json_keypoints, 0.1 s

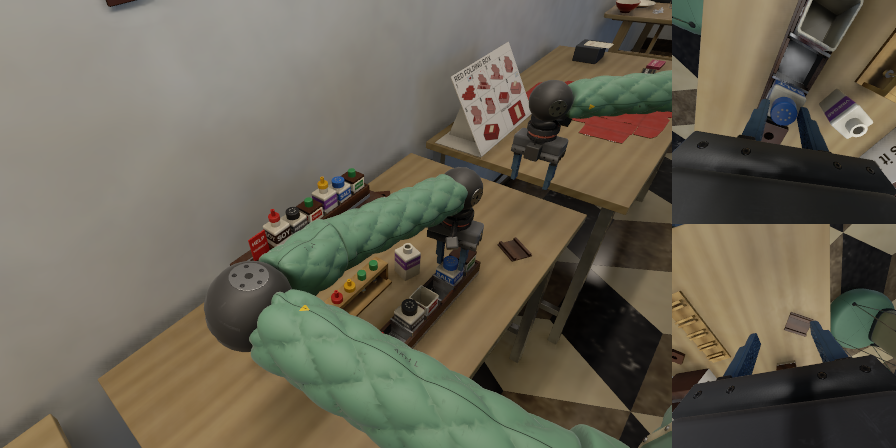R 644 -360 182, 0 0 -100, -98 -18 0, 70. L 634 -59 98, 0 0 -100, 93 36 0, 40. Camera 216 522 807, 64 -42 -64, -60 -79 -9
{"right": {"points": [644.1, -360.4, 302.2, 688.6, -352.2, 182.3, 599.7, -368.2, 182.2]}, "left": {"points": [634.4, -59.7, 218.1, 662.4, -48.7, 98.1, 606.2, -70.2, 98.1]}}

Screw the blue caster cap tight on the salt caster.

{"right": {"points": [644.0, -360.1, 302.4, 688.4, -352.0, 182.5, 599.6, -368.1, 182.4]}, "left": {"points": [634.6, -59.9, 218.4, 656.5, -39.2, 98.4, 612.1, -79.8, 98.4]}}
